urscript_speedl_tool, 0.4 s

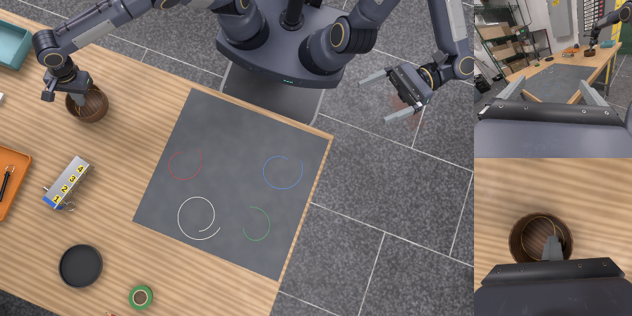R -457 1079 392, -3 97 -24, -99 0 13, 0. L 344 913 332, -92 7 -39, -35 31 89, 110. Base. Camera 1108, 0 98 20, 100 0 0

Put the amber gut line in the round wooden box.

speedl(in_tool([0.000, 0.000, 0.000, 0.00, -0.01, 0.00]), a=5) # right
rq_move(227) # right
speedl(in_tool([0.000, 0.000, 0.000, 0.00, 0.00, 0.00]), a=5) # left
rq_move(0) # left
set_base([0.000, 0.000, 0.000])
